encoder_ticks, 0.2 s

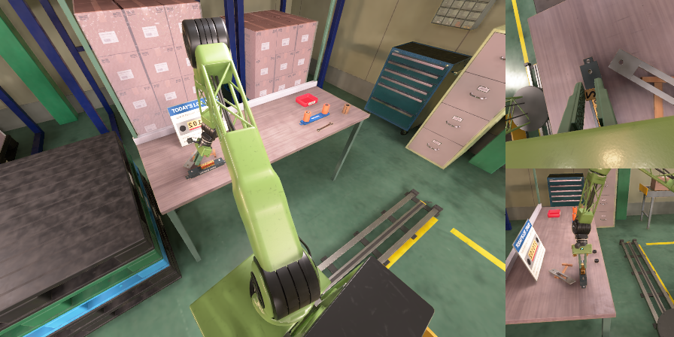R joints 17 55 107 -121 -41 -150, 818 -90 81, 7 56 -82, 99 -17 -3, 18. Torso joints 816. Base. Camera 2 145 886, 53 -42 -73, -62 -78 0
2241,2673,3271,667,1584,342,18,816,0,0,2048

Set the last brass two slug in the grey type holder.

2243,2690,3261,676,1570,293,10,816,0,0,2048
